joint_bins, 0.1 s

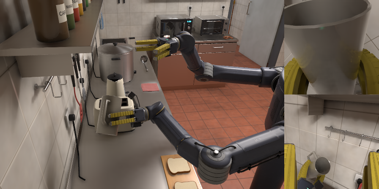R joints 88 -8 -41 76 -150 57 2, 712 262 640, 58 82 1, 82 -58 0, 110. L joints 86 47 -85 92 25 -111 -91, 791 491 411, 68 72 14, 64 -50 -58, 79. Camera 409 1119 945, 30 -82 -50, -94 -34 0

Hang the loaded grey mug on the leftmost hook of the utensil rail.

128 128 128 127 128 127 128 255 134 124 125 116 128 134 120 150
